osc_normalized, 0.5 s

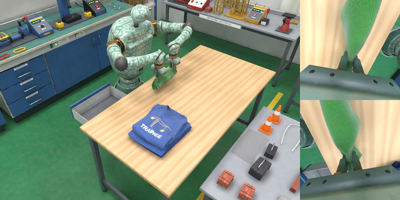R 468 -142 902, 0 0 -100, 100 -1 0, 15. L 468 36 901, 0 0 -100, -100 0 0, 16. Base. Camera 1432 -1377 2033, -49 58 -65, 77 64 -1

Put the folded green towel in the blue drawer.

[-0.003, 0.002, 0.000, 0.002, -0.008, 0.010, 0.82, 0.002, 0.001, 0.002, 0.000, 0.000, 0.000, 0.82, -0.489, -0.178, 0.000]
